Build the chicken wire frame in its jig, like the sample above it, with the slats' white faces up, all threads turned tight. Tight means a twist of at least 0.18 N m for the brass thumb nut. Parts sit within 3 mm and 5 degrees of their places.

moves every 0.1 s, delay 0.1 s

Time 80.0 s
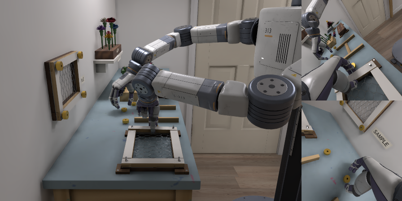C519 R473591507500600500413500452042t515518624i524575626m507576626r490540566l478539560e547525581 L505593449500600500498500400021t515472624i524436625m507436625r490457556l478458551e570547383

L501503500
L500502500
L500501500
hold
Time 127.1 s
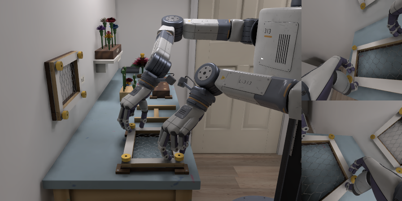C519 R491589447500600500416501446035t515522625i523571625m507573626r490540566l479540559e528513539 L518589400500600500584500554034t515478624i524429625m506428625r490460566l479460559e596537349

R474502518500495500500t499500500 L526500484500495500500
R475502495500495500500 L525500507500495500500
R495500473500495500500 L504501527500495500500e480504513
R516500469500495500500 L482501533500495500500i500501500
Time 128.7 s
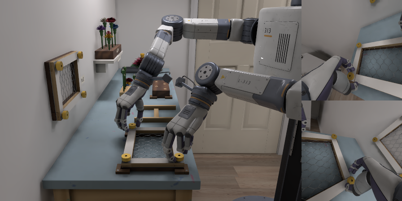C519 R486590449500600500422501437034t515522624i523571625m506571625r490540566l479540559e528513539 L522590398500600500578500563034t515478624i523430625m506428625r490460566l479460559e596538350

L499500499
Rt500499500 Lm500499500
hold
L500499500
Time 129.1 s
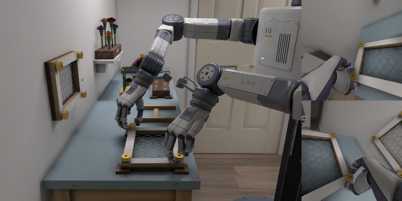C519 R486590449500600500422500437033t516523624i523571625m506571625r490540566l479540559e528513539 L522590398500600500578500563033t515478624i524429625m506429625r490460566l479460559e596538349

hold
R500500500
hold
L500499500
hold
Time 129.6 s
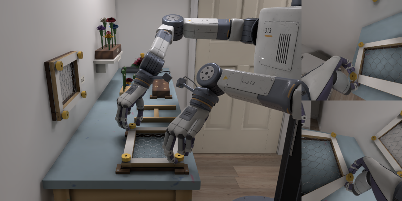C519 R486590449500600500422500437034t515522624i523571625m506571625r490540566l479540559e528513539 L522590398500600500578500563033t515478624i524429625m506429625r490460566l479460559e596538349

hold
R512499497 L488500504
R520499497 L481501504
R504500512 L496500490
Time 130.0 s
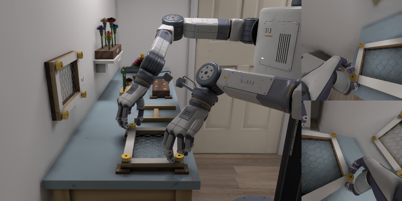C519 R490589448500600500422500437034t515522624i523571625m506572625r490540566l479540559e528512540 L519589399500600500578500563033t515478624i524429625m506429625r490460566l479460559e593538352

R483501526 L517500477
R473500515m500494499 L529500486
R476500492 L526500507t496496499
R496500473i500498500 L504501526t499499500e484502510
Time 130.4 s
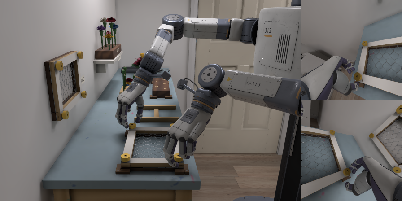C519 R485589454500600500422500437035t515522624i524573625m506571625r490540566l479540559e529513543 L524589394500600500578500563034t516479624i524429625m506429625r490460566l479460559e600538347

R516502470m500501500 L481501532i500501500
R527500487 L472501518
R526499508t504506500e502492512 L477500495i500503500
R504499528t501502500e504495525 L498499474
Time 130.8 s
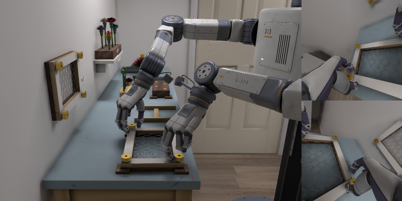C519 R490590446501600500422501437035t515521624i524571625m507572625r490540566l479540559e528512538 L518590402500600500578500563034t515478624i524428625m506428625r490460566l479460559e592539352

R482499531e504499523 L518499469
R471501516m499494499e501500505 L528501486
R475502494m499496499 L524501508
R496500474m500499500 L503500527
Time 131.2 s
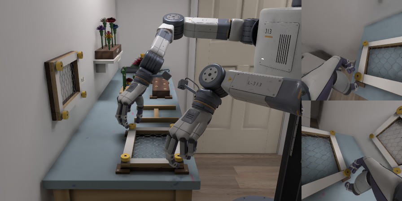C519 R483589453500600500422500437034t515523625i524572626m507572625r490540566l479540559e528512541 L526589394500600500578500563034t515478624i524429625m506429625r490460566l479460559e600538347

R517500469 L481500532i500501500
R528500485t502502500 L472500518e474500518
R525499508t504506500 L476500496i500503499
R503499529t501502500 L497499475
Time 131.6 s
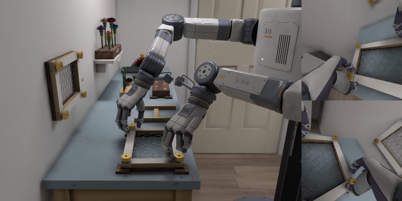C519 R490590445501600500422501437034t515522625i524571625m507571625r490540566l479540559e528512538 L519590401500600500578500563035t515478624i524429626m506428625r490460566l479460559e591538352

R482499532 L518499470
R472501515t500499500 L528500485t499499500i500499500
R476502493m499497499 L525501508
R497501474 L503501528e483503512
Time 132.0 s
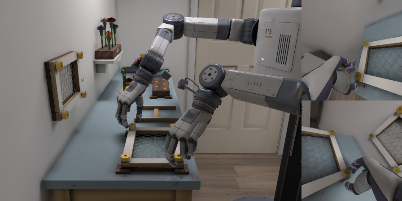C519 R483589453500600500422500437034t515523625i524572626m507572625r490540566l479540559e528512541 L526589394500600500578500563034t515478625i524429625m506429625r490460566l479460559e600538347

R516501470 L480501533
R527500486 L472501518i501507500
R525499508t504506499 L477500495
R504498528t501502500 L497498474i500501500
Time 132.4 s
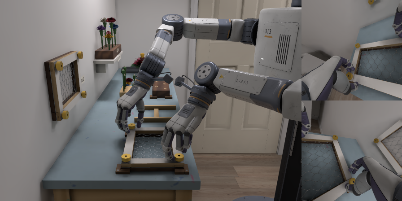C519 R490590446501600500422501437035t515521625i524571625m506571625r490540566l479540559e528512538 L519590402500600500578500563035t515478625i524429625m506428625r490460566l479460559e592539352

R482499531e504496522 L517499469
R472501515e501498504 L528501486
R475502493e497501483 L525500508
R496501474 L503500527
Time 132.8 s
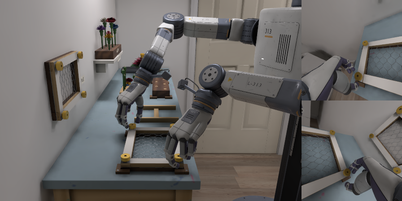C519 R483589453500600500422500437034t515522625i524572626m506571625r490540566l479540559e528511540 L526589394500600500578500563034t515478625i524429625m506429625r490460566l479460559e600538347

R517500470 L480501532e467502523
R528500486 L472501518
R525499508 L477500495i500503500
R504499527 L497499474
